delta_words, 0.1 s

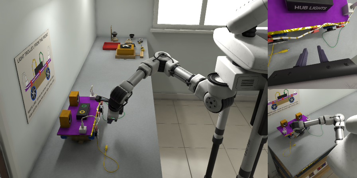R -104 746 1081, -24 86 45, 3 -46 89, 34. Base. Camera 868, 1 47 88, 100 -2 0

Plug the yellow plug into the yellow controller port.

R down 14 near 18 tipnear 1 cw 14 tipleft 8
